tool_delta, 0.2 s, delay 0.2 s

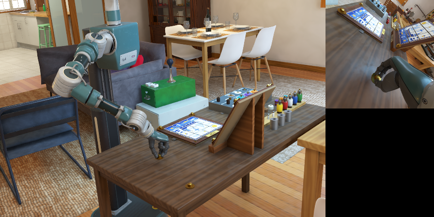R -70 770 1515, 0 100 0, 83 0 56, 10, tips 15 33 124, 25 58 125, 6 58 125, -10 41 57, -22 41 51. Base. Camera 1605, -2 34 94, 100 7 0

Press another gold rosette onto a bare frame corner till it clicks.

R525617499500500500490t501513496i498493498m500494497r499501499l500500500 B500500500
